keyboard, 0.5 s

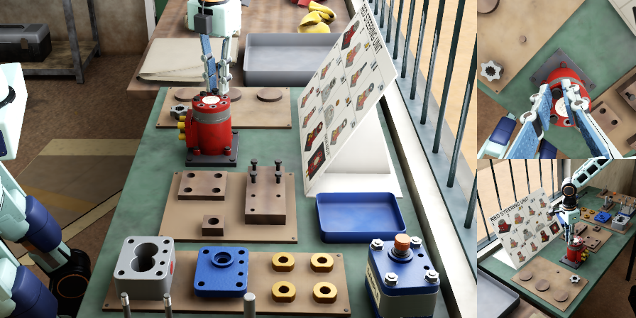R -58 558 1191, 0 100 0, 84 0 -54, 19. Base. Camera 1527, -1 53 85, 100 2 0

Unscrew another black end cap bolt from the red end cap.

> d2 s6 e64
